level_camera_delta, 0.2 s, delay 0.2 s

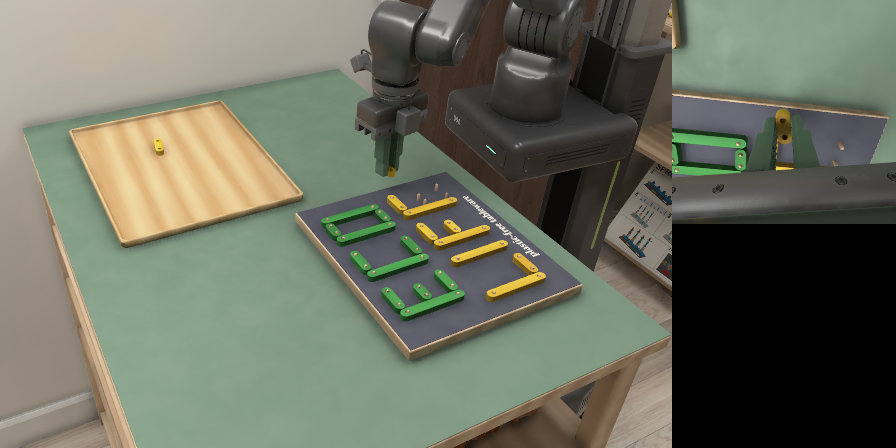R 103 586 965, 0 100 0, 77 0 64, 13. Base. Camera 654, 2 59 81, 100 -3 0

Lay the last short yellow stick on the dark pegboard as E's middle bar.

R557513465500523500487 B500500500
